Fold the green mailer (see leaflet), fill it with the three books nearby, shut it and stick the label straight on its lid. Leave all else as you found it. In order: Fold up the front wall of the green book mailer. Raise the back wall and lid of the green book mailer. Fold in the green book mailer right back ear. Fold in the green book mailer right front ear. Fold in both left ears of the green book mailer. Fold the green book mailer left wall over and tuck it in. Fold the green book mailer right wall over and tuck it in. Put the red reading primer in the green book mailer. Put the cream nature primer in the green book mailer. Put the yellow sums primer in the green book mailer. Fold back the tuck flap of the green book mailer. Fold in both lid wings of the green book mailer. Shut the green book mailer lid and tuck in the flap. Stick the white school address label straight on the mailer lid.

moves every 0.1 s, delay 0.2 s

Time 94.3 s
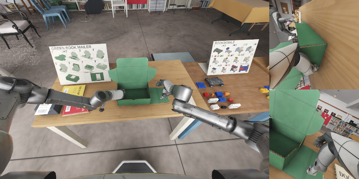C550 R546652372476595521491476597084t510500633i525601635m506601635r489602631e626609278 L469665377486564575401491490003t517460634i523441634m506441633r489441630e384580312 E500550

Lt505464482
Rt500502500r500499500 Lt505464482
R503499502502496499500t501506501i500496500m500496500r500495500 Lt505464482
R507497505506489499500t501509501i500493500m500493500r500492500 Lt505464482
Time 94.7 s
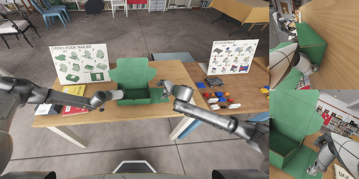C550 R546652372476595521491476597084t510501633i525601635m506601635r489602631e626608278 L469665377487564575401492490003t517460634i523441634m506441633r489441630e385580312 E500550

R511495507508484499500t502511500i500490500m500490500r500490500 Lt505464482
R512494508508483499500t502510500i500489500m500489500r500489500 Lt505464482
R512494508508483500500t500503500i500497500m500499500r500495500 Lt505464482
R512494508509483500500t501516498i499490499m500494499r500496500 Lt505464482
